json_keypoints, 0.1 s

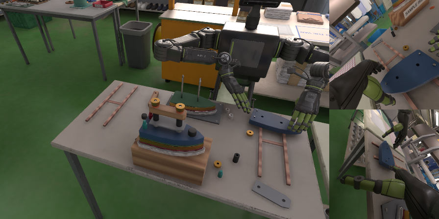R 353 -9 19, 20 -4 -98, 58 81 9, 96, tips 112 6 73, 26 138 103, 5 149 106, -17 145 97, -38 124 84. L 437 243 63, -1 -5 -100, -98 19 0, 88, tips 15 4 125, 21 -98 126, 4 -99 125, -13 -99 122, -28 -98 106. Base. Camera 1235 -45 667, -72 -26 -64, -34 94 0
{"right": {"points": [329.0, -4.4, 136.2, 319.1, -56.0, 13.7, 386.5, 37.8, 23.6], "thumb": [112.0, 6.1, 73.0], "index": [25.7, 138.4, 102.7], "middle": [4.5, 149.5, 106.3], "ring": [-17.3, 144.9, 97.3], "little": [-38.0, 123.8, 84.4]}, "left": {"points": [438.3, 249.7, 183.2, 383.8, 253.7, 63.6, 489.3, 233.1, 63.1], "thumb": [15.2, 4.0, 124.8], "index": [21.2, -97.9, 125.8], "middle": [3.9, -99.2, 125.1], "ring": [-12.8, -98.6, 121.9], "little": [-27.9, -98.3, 105.5]}, "base": [0.0, 0.0, 0.000]}

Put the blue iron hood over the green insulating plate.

{"right": {"points": [329.9, -4.5, 120.7, 317.7, -54.8, -2.1, 386.8, 37.9, 7.9], "thumb": [114.9, 8.1, 67.5], "index": [25.6, 138.4, 102.7], "middle": [4.5, 149.4, 106.4], "ring": [-17.2, 144.9, 97.3]}, "left": {"points": [439.4, 248.5, 168.7, 387.4, 252.0, 48.9, 489.0, 232.2, 49.0], "thumb": [15.1, 1.6, 125.0], "index": [21.3, -98.0, 125.7], "middle": [3.9, -97.6, 125.1], "ring": [-12.8, -98.2, 121.9], "little": [-27.9, -97.9, 105.7]}, "base": [0.0, -0.2, 0.000]}
